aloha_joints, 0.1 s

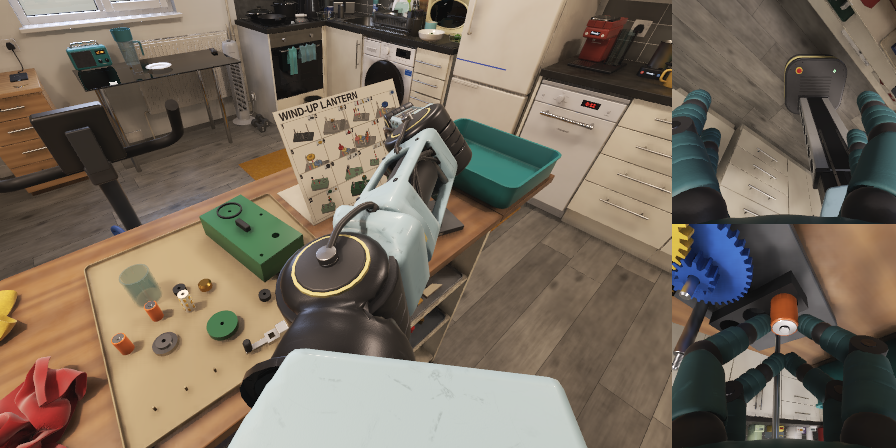R joints 75 114 -118 39 -78 76 -163, -100 -785 68, -43 2 -90, -5 -100 0, 17, tips 19 -16 131, 19 17 131, -19 6 130, -19 -5 130. L joints 126 68 -94 129 -61 104 -26, 328 226 282, 0 0 -100, 0 -100 0, 112, tips 19 66 131, 19 -66 131, -19 -66 131, -19 66 131. Torso joints 736. Base. Head -83 41. Camera 61 -85 564, 9 -75 -66, -99 -12 0
[2.191, 1.187, -1.645, 2.248, -1.068, 1.807, -0.456, 1.00, 0.019, 0.066, 0.131, 0.019, -0.066, 0.131, -0.019, -0.066, 0.131, -0.019, 0.066, 0.131, 1.302, 1.987, -2.060, 0.686, -1.357, 1.331, -2.840, 0.15, 0.019, -0.016, 0.131, 0.019, 0.017, 0.131, -0.019, 0.006, 0.130, -0.019, -0.005, 0.130, 0.736, 0.000, 0.000, 0.000, -1.449, 0.718]

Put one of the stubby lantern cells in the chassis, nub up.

[2.191, 1.185, -1.645, 2.248, -1.067, 1.807, -0.455, 1.00, 0.019, 0.066, 0.131, 0.019, -0.066, 0.131, -0.019, -0.066, 0.131, -0.019, 0.066, 0.131, 1.312, 1.982, -2.073, 0.680, -1.353, 1.326, -2.842, 0.02, 0.019, -0.006, 0.127, 0.019, 0.001, 0.124, -0.019, -0.008, 0.123, -0.019, 0.008, 0.123, 0.736, 0.000, 0.000, 0.000, -1.449, 0.718]
